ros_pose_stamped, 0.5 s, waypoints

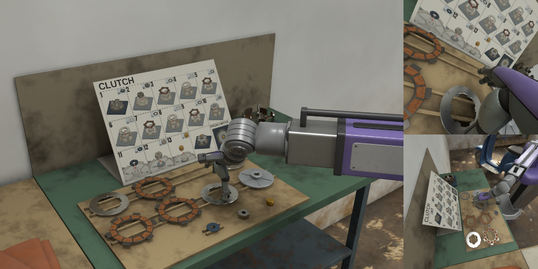R 557 385 46, 2 -1 -100, 97 -23 2, 93, tips 15 -5 122, 25 130 103, 4 121 118, -15 125 109, -32 110 93. Base. Camera -258 863 656, 80 -42 -44, -46 -89 1
pose: {position: {x: 0.5567, y: 0.3855, z: 0.0458}, orientation: {x: 0.783, y: 0.622, z: 0.006, w: 0.009}}
gripper: {position: 0.0931}
thumb: {thumb_x: 0.0149, thumb_y: -0.0054, thumb_z: 0.1219}
index: {index_x: 0.0245, index_y: 0.1301, index_z: 0.1031}
middle: {middle_x: 0.0040, middle_y: 0.1215, middle_z: 0.1180}
ring: {ring_x: -0.0152, ring_y: 0.1251, ring_z: 0.1086}
little: {little_x: -0.0322, little_y: 0.1100, little_z: 0.0926}
base: {forward: 0.0000, left: 0.0000, turn_left: 0.000}

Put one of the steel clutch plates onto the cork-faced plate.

pose: {position: {x: 0.5565, y: 0.3860, z: 0.0233}, orientation: {x: 0.783, y: 0.622, z: 0.006, w: 0.010}}
thumb: {thumb_x: 0.0149, thumb_y: -0.0055, thumb_z: 0.1220}
index: {index_x: 0.0244, index_y: 0.1303, index_z: 0.1030}
middle: {middle_x: 0.0041, middle_y: 0.1209, middle_z: 0.1182}
ring: {ring_x: -0.0151, ring_y: 0.1250, ring_z: 0.1088}
little: {little_x: -0.0318, little_y: 0.1100, little_z: 0.0929}
